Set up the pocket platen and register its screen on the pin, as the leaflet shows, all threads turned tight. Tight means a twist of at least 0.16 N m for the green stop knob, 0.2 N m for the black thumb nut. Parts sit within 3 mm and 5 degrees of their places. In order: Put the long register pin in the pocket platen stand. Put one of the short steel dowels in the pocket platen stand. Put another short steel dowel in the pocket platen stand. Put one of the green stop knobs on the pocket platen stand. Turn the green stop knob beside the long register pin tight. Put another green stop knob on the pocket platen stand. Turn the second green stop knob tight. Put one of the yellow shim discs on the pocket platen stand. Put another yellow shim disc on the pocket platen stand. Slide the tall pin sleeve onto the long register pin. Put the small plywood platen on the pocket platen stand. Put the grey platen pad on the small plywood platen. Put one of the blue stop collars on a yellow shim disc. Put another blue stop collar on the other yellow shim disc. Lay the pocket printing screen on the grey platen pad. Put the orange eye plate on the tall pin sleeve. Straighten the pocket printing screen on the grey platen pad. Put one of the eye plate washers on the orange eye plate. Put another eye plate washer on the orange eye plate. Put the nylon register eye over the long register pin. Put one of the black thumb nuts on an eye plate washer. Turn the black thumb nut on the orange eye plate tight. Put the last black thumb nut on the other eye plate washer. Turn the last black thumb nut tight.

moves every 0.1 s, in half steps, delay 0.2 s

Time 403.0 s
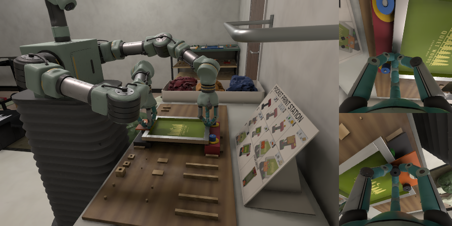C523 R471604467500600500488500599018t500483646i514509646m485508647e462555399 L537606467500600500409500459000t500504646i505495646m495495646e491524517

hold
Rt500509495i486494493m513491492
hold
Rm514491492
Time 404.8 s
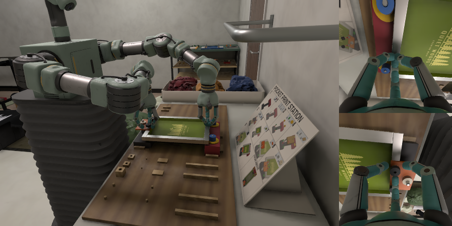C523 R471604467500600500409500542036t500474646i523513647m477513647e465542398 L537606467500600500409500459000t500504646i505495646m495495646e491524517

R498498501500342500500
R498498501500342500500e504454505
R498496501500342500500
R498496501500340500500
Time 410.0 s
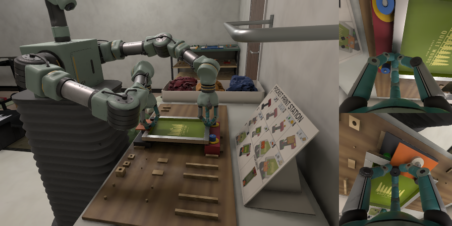C523 R471604467500600500529500596018t500483646i514509646m484508646e462559400 L537606467500600500409500459000t500504646i505495646m495495646e491524517

R498496501500498500500t500507497i491495496m509494495
R498496501500490500500t500501500i499500500m501500500
R498496501500452500500t500498500i501501500m499501500
R498498501500408500500t500497500i502501500m498501500
R498498501500372500500t500497499i503502499m497502499
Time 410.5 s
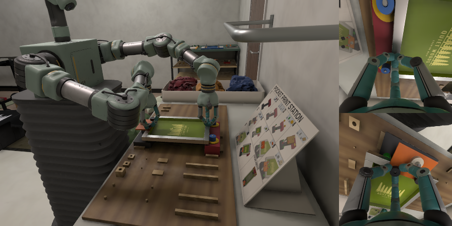C523 R470604467500600500527500596021t500482646i515510646m483509647e462558400 L537606467500600500409500459000t500504646i505495646m495495646e491524517

R500498500500352500500t500494500i506503500m495503500
R500498500500346500500t500494500m496503500
R500498500500344500500t500496501i504502501e507448491
R498498501500342500500m499502500
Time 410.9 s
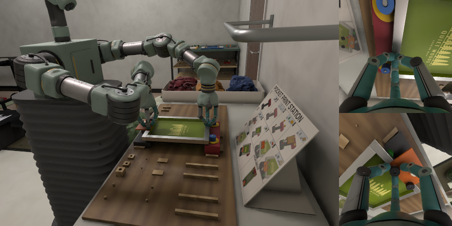C523 R471604467500600500463500593030t500476646i519512646m479511646e463550398 L537606467500600500409500459000t500504646i505495646m495495646e491524517

R498498501500342500500i502500500
R498498501500342500500
R498496501500342500500
R498496501500342500500
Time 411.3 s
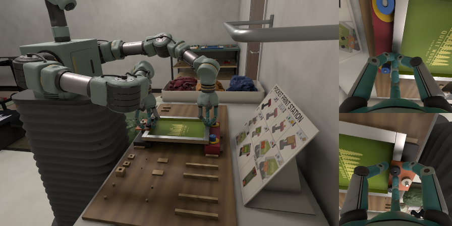C523 R471604467500600500406500535036t500474647i522513647m478513646e465542398 L537606467500600500409500459000t500504646i505495646m495495646e491524517

R500496500500340500500
R498498501500340500500
R500498500500340500500
R499498503500342500500
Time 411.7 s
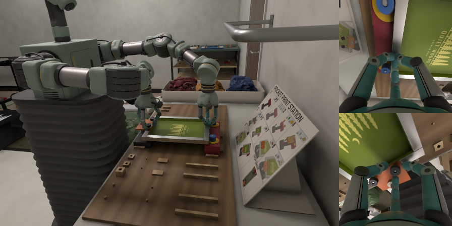C523 R471604467500600500412500453036t500474647i523513646m478513646e465533399 L537606467500600500409500459000t500504646i505495646m495495646e491524517

R498498501500342500500
R498498501500342500500
R500498500500342500500
R500498500500340500500
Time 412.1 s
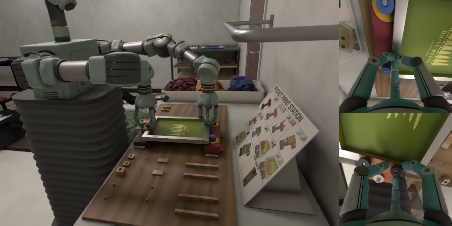C523 R471604468500600500477500403036t500474647i523513646m478513646e466525401 L537606467500600500409500459000t500504646i505495646m495495646e491524517

R500498500500340500500
R498498501500340500500
R498498501500342500500
R498496501500342500500
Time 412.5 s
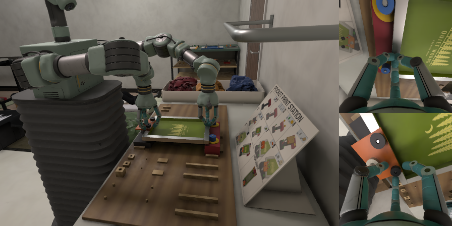C523 R471604467500600500558500418036t500474647i523513646m478513646e466518403 L537606467500600500409500459000t500504646i505495646m495495646e491524517

R498496501500342500500
R498498501500342500500
R498498501500350500500t500505499i497498500m503498500
R500498500500390500500t500506499i496498500
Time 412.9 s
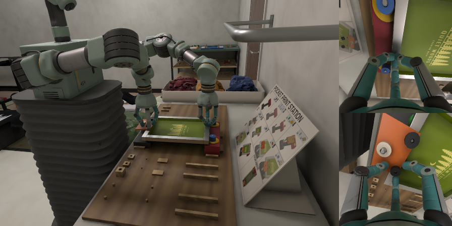C523 R471604467500600500599500489036t500474647i523513646m478513646e466512406 L537606467500600500409500459000t500504646i505495646m495495646e491524517

R500498500500436500500t500505500m504498500
R498498501500474500500t500504500i496498500m504498500
R498498501500500500500t500504500i496498500m504498500
R498498501500546500500t500505500i496498500m504498500
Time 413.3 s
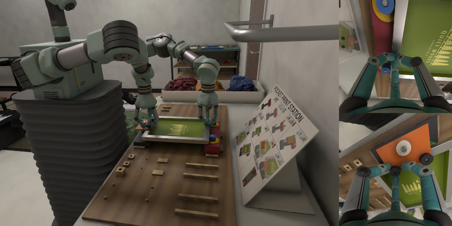C523 R471604467500600500590500544027t500479646i519511646m481511646e465509407 L537606467500600500409500459000t500504646i505495646m495495646e491524517

R498498501500594500500t500499500i496498500m504498500
R498498501500632500500t500499500i498499500m499500500
R498498501500650500500t500506497i493496496m506495496
R498498501500656500500t500513495i489493494m512490493
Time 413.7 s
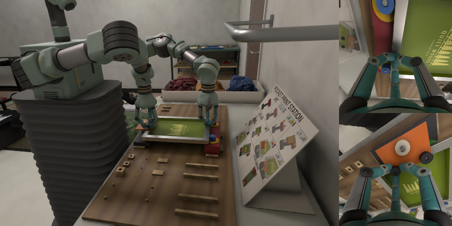C523 R471604467500600500598500520022t500481647i516509647m484511647e466511406 L537606467500600500409500459000t500504646i505495646m495495646e491524517

R498498501500658500500t500517492i483491490m518487489e502548476
R498498501500658500500
R498498501500660500500i482492490
R498498501500660500500m516487490
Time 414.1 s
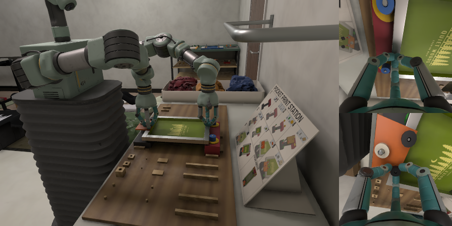C523 R471604467500600500581500442018t500483646i515507646m485510646e466518403 L537606467500600500409500459000t500504646i505495646m495495646e491524517

R498498501500660500500m516486490
R496498499500660500500
R496498499500658500500
R496498499500658500500
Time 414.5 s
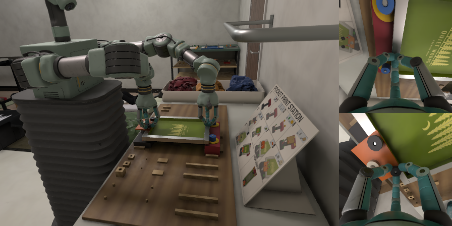C523 R471604468500600500510500400018t500483646i515507646m486510646e466525401 L537606467500600500409500459000t500504646i505495646m495495646e491524517

R496498501500658500500i481494490m515486490
R496498501500660500500
R496498501500660500500
R496498501500660500500
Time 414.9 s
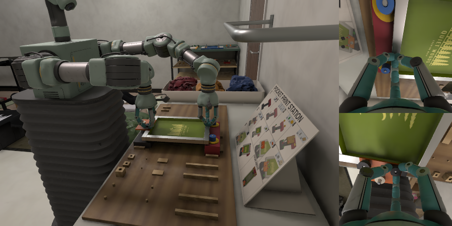C523 R471604467500600500432500426018t500483646i515507646m486510646e465532399 L537606467500600500409500459000t500504646i505495646m495495646e491524517

R496498501501658502500
R496498501501658502500
R496498501501658502500m515486490
R496496501500660500500
